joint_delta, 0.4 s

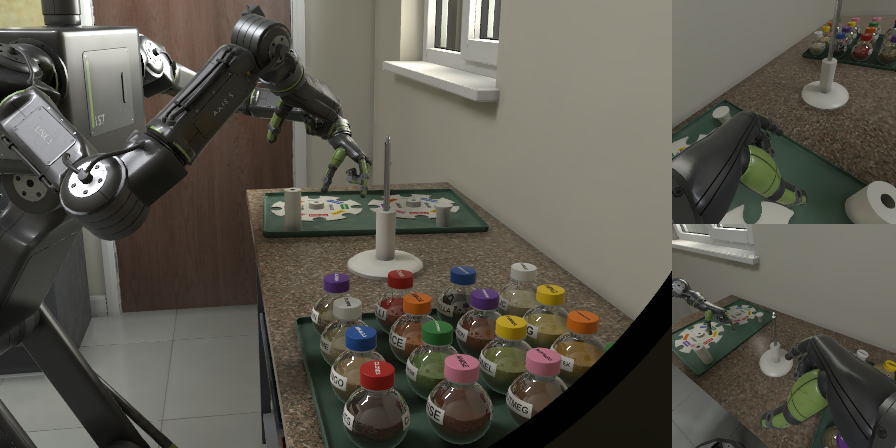R joints 60 32 -33 102 84 -85 32, 470 -62 296, -32 47 -82, 83 56 0, 59, tips 15 -4 125, 15 97 125, 6 44 74, -10 40 66, -21 39 59. L joints 24 70 -28 84 111 -58 -18, 462 377 92, -16 -46 -87, -94 33 0, 60, tips 15 4 124, 15 -97 125, 6 -44 74, -10 -41 66, -21 -39 60. Torso joints 447. Base. Camera 737 -1177 489, -18 94 -29, 98 19 0

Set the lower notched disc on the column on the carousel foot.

R500500500499500500499501t500500500i500500500m500500500r500500500l501500499 L415543551380629404279500t500500500i500499500m500500499r500500500l500500500 B500500500
